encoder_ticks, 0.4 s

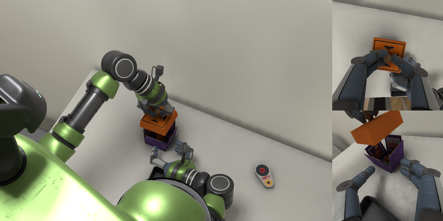R joints 1 -2 80 80 -84 15, 532 -27 41, 63 65 -42, 63 -74 -21, 55, tips 0 -36 146, 12 35 147, -12 36 147. L joints -12 15 96 40 -88 108, 586 32 130, 19 -8 -98, 4 -100 9, 7, tips 0 14 145, 12 -9 146, -12 -11 146. Torso joints 681. Base. Camera -187 -345 1457, 50 23 -84, 44 -90 2
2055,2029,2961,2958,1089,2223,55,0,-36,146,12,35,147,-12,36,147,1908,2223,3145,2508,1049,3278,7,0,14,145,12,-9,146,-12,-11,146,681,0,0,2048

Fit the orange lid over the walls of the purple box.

2054,2029,2959,2958,1090,2222,55,0,-37,145,12,35,147,-12,36,146,1905,2230,3136,2507,1056,3280,0,0,5,141,12,-1,143,-12,-2,142,681,0,0,2048
